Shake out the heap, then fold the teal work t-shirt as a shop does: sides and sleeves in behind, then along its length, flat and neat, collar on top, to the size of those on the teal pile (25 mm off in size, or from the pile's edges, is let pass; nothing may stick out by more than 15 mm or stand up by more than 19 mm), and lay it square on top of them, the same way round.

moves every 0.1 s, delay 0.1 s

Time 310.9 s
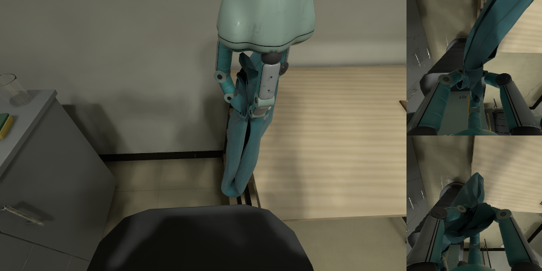C551 R536547343507600498593493463002t500485644i505505641m496504641e586507304 L514547299507600498584495555006t500510647i509491647m491496647e441499302 E497550

R498489479502519504500e510506499 L466490501502519504500
R497491479502519503500e509508500 L467491502502519504500
R496492479501518503500 L469492503502518504500
R496493480501518503500 L470493503501518503500
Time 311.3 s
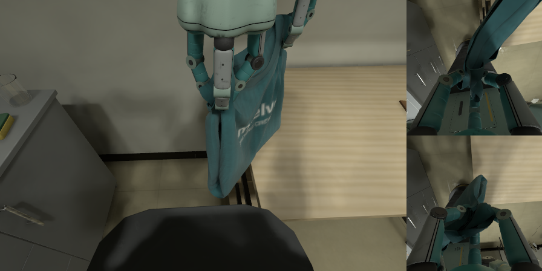C551 R535543337503600499584497445002t500485644i505505641m496504641e590508303 L504544299503600499593498537005t500510647i509491647m491496647e433496299 E497550

R495494480500519502500 L472494504501518502500
R494495481500519501500 L473495505501519501500
R493496481500519500500 L474496505501519501500
R492496480500518500500 L475496506500519500500
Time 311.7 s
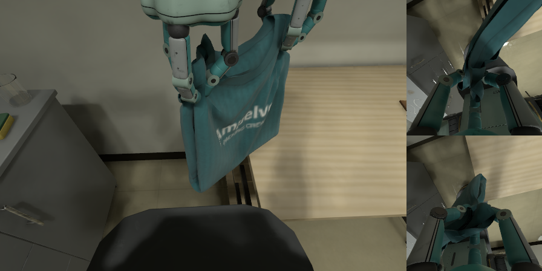C551 R534542331500600500570500428002t500485644i506505641m496504641e592509303 L494542301500600500599500516006t500510647i508491647m491496647e424495296 E497550

R492496480500518500500 L476496506500518500500
R492496480500518500500 L477496507500518500500
R492496480500518500500 L478497507500517500500
R491496480500517500500e496497500 L479497507500517500500
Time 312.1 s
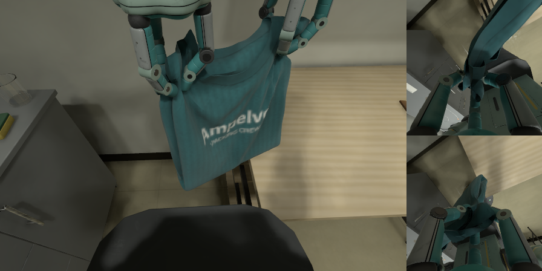C551 R532541326500600500557500418002t500485644i506505641m496504641e592510303 L488541303500600500600500499005t500510647i507491647m490497647e420495295 E497550

R490497480500517500500e496497500 L480497507500517500500
R489497481500517500500 L481497508500517500500
R489497481500516500500 L481497508500516500500
R489497482500516500500 L482497509500516500500
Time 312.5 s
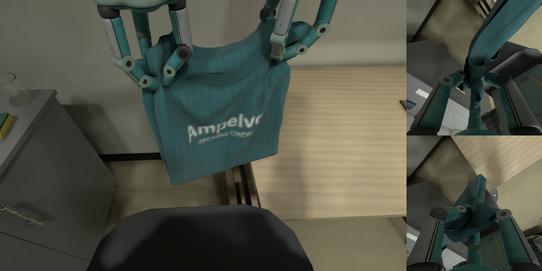C551 R529540320500600500541500409002t500485644i506505641m496504641e591509303 L482540306500600500598500481005t500510647i507490647m490497647e414496293 E497550

R489497482500515500500 L483497508501515501500
R489498483500515500500e493497502 L485498508501515501500
R489498483500515500500 L486498508501515501500
R489498483500514500500 L487498508500514500500i465527462
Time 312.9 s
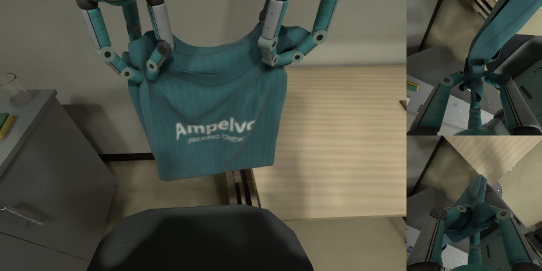C551 R525540314500600500523500403002t500485644i506505641m496504641e588508304 L476540309500600500593500463006t500510647i506490647m490497647e410496291 E497550

R488498484500514501500 L487498508500514500500
R488498485500513501500 L488498508500513500500
R488498486500513500500 L489499508500513500500
R489499487499512500500 L490498507500512500500
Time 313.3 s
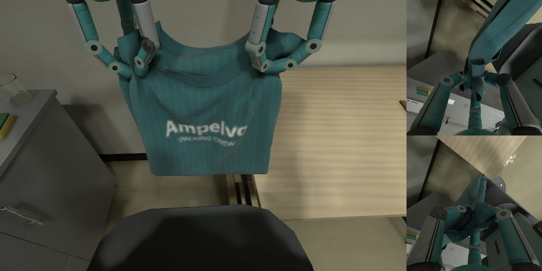C551 R522540310500600500509500400002t500485644i506505641m496504641e585509306 L472540312500600500586500450006t500510647i505490647m490498647e408497290 E497550

R492498490500509500500
L495499502501505500500
L498499500
hold
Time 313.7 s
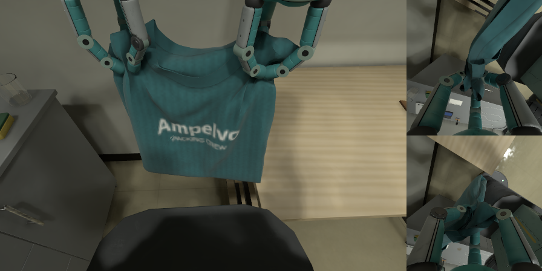C551 R519540307500600500500500400002t500485644i506504642m496504640e583509307 L470540314500600500582500443006t500510647i505490647m489498647e407497290 E497550

hold
hold
hold
hold
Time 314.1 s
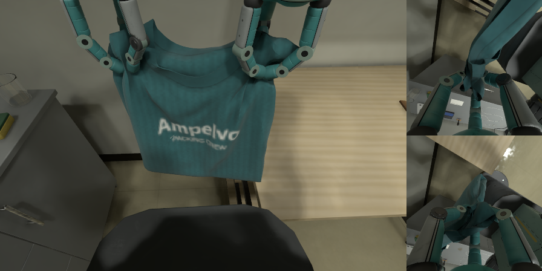C551 R519540307500600500499500400002t500485644i506504642m496504640e583509307 L470540314500600500581500442006t500510647i505490647m489498647e406497290 E497550

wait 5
B500498500
B500494500
B500489500
B500484500
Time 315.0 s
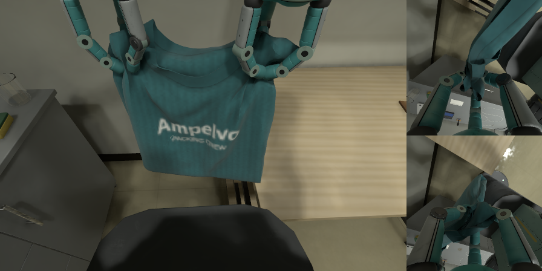C551 R519540307500600500499500400002t500485644i506504642m496504640e584509307 L470540314500600500581500442006t500510647i505490647m489498647e407497290 E497550

B500479500
B500474500
B500469500
B500465500
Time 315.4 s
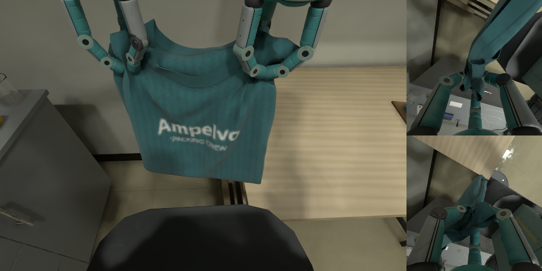C551 R520540307500600500499500400002t500485644i506504642m496504640e582509307 L470540314500600500581500442006t500510647i505490647m489498647e405497290 E497550

B500461500
B500456500
B500452500
B499448500
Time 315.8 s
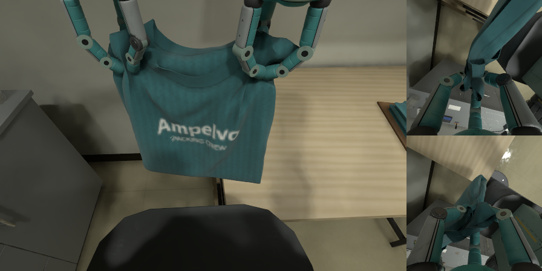C551 R519540307500600500499500400002t500485644i506504642m496504640e581509307 L470540314500600500581500442006t500510647i505490647m489498647e405497290 E497550

B499445500
B500441500
B500438500
B500435500
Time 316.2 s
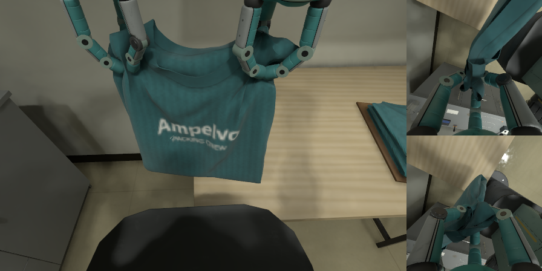C550 R519539307500600500499500400002t500485644i506504642m496504641e584509307 L470540314500600500581500442006t500510647i505490647m489498647e407497290 E497550

B500432500
B500429500
B499427500
B499426500
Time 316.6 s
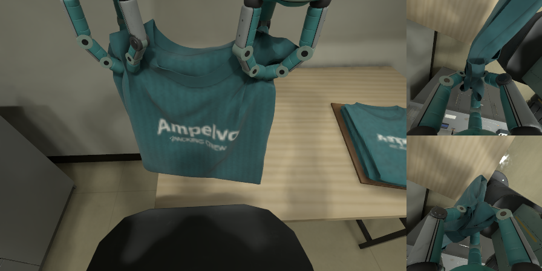C551 R519540307500600500499500400002t500485644i506504642m496504641e580509307 L470540314500600500581500442006t500510647i505490647m489498647e403497289 E497550

B500424500
B500423500
B500422500
B500422500
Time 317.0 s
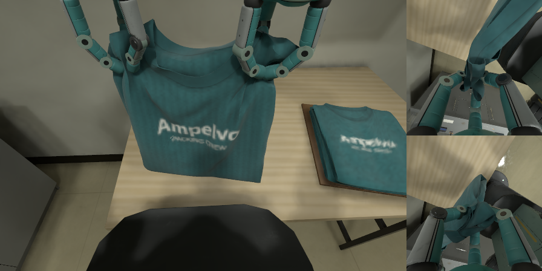C551 R519540307500600500499500400002t500485644i506504642m496504641e583509307 L470540314500600500581500442006t500510647i505490647m489498647e406497290 E497550

B500421501
B500421501
B499421500
B499422500
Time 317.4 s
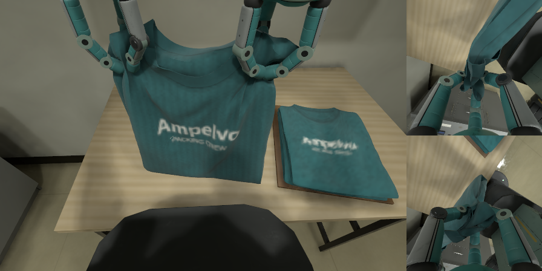C551 R519540307500600500499500400002t500485644i506505642m496504641e579509307 L470540314500600500581500442006t500510647i505490647m489498647e402497289 E497550

B500423500
B500425500
B500427500
B499428500
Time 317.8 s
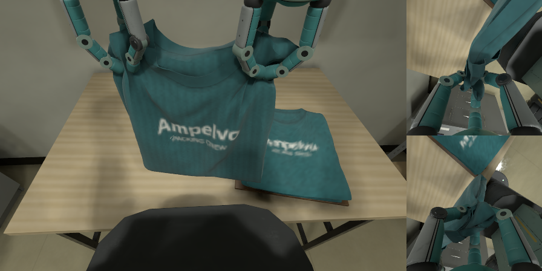C551 R519540307500600500499500400002t500485644i506505642m496504641e583509307 L470540314500600500581500442006t500510647i505490647m489498647e406497290 E497550

B500430500
L500499498500500500500 B500433500
B500436500
B499439500
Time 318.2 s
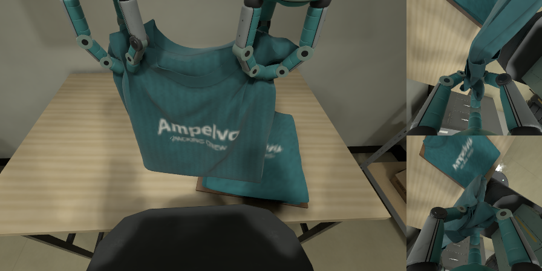C551 R519540307500600500499500400002t500485644i506505642m496504641e579509307 L470540314500600500581500442006t500510647i505490647m489498647e403497290 E497550

B500442500
B500446500
B500449500
L498499499 B499453500
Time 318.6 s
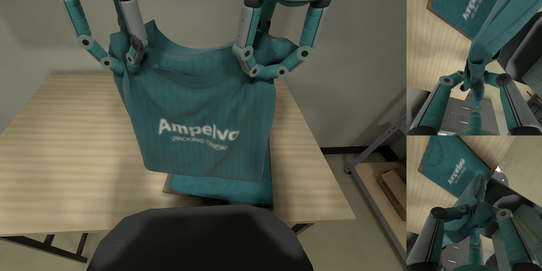C551 R519540307500600500499500400002t500485644i506505642m496504641e583509307 L470540314500600500581500442006t500510647i505490647m489498647e406497290 E497550

B500457500
B500462500
B500467500
B500471500
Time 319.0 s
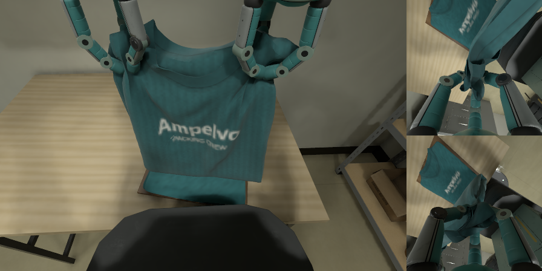C551 R519540307500600500499500400002t500485644i506505642m496504641e582509307 L470540314500600500581500442006t500510647i505490647m489498647e406497290 E497550

B500476500
B500480500
B500486500
B500490500
